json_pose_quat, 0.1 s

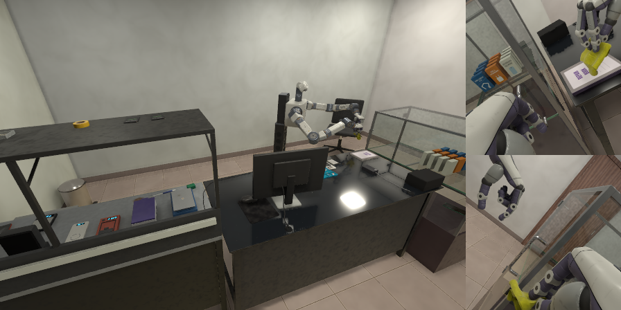R 666 -134 941, 29 30 -91, 62 66 42, 0, tips 13 39 125, 25 48 125, 6 52 126, -10 43 56, -22 42 51. L 664 93 939, -1 -21 -98, -76 63 -13, 21, tips 15 -21 124, 15 -72 125, 6 -43 74, -10 -40 66, -21 -40 59. Base. Camera 523 -2408 1710, -43 79 -45, 89 46 -3
{"right": {"position": [0.666, -0.134, 0.941], "rotation": [0.079, 0.358, 0.909, 0.199], "gripper": 0.000, "thumb": [0.013, 0.039, 0.125], "index": [0.025, 0.048, 0.125], "middle": [0.006, 0.052, 0.126], "ring": [-0.010, 0.043, 0.056], "little": [-0.022, 0.042, 0.051]}, "left": {"position": [0.664, 0.093, 0.939], "rotation": [0.048, 0.417, -0.903, 0.096], "gripper": 0.021, "thumb": [0.015, -0.021, 0.124], "index": [0.015, -0.072, 0.125], "middle": [0.006, -0.043, 0.074], "ring": [-0.010, -0.040, 0.066], "little": [-0.021, -0.040, 0.059]}, "base": [0.000, 0.000, 0.000]}

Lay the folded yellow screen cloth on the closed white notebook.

{"right": {"position": [0.707, -0.158, 0.923], "rotation": [0.093, 0.423, 0.881, 0.193], "thumb": [0.016, 0.061, 0.117], "index": [0.021, 0.040, 0.122], "middle": [0.006, 0.043, 0.121], "ring": [-0.010, 0.043, 0.055], "little": [-0.021, 0.041, 0.051]}, "left": {"position": [0.664, 0.093, 0.938], "thumb": [0.015, -0.022, 0.124], "index": [0.015, -0.073, 0.125], "ring": [-0.010, -0.041, 0.066]}}
